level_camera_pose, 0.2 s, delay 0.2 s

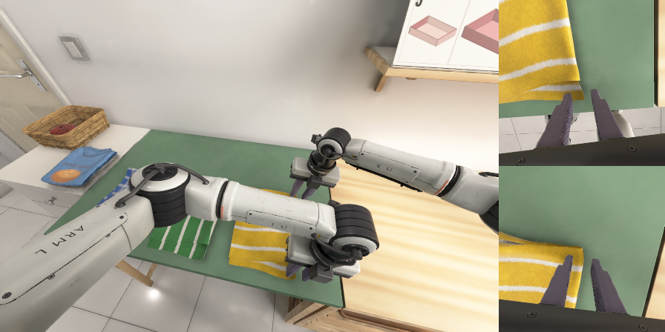R 171 523 375, -12 99 12, 97 14 -19, 30. L 122 521 134, -13 99 2, 97 13 -20, 30. Base. Head 0 45. Camera 1339, 0 71 71, 100 0 0
R543631344488599512597514481030 L531630284487599502597513480030 B500500500 E500500

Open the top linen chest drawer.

R545614343488599512597514481030 L533614283487599503597513480030
